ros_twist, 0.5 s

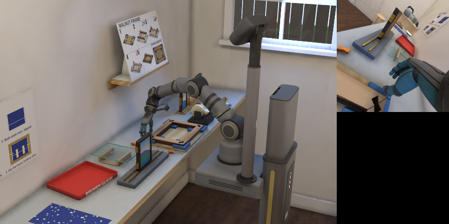R 532 -28 64, -7 1 -100, 14 99 0, 32, tips 13 17 105, 17 62 105, 3 62 105. Base. Camera -591 2002 1102, 41 -83 -37, -90 -44 0

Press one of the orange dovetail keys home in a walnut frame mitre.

twist: {linear: {x: 0.086, y: 0.029, z: -0.011}, angular: {x: 0.00, y: -0.05, z: -0.09}}
gripper: {position: 0.018}
thumb: {thumb_x: -0.001, thumb_y: 0.003, thumb_z: 0.000}
index: {index_x: 0.000, index_y: -0.003, index_z: 0.000}
middle: {middle_x: 0.000, middle_y: -0.002, middle_z: -0.001}
cmd_vel: {linear: {x: 0.000, y: 0.000}, angular: {z: 0.000}}
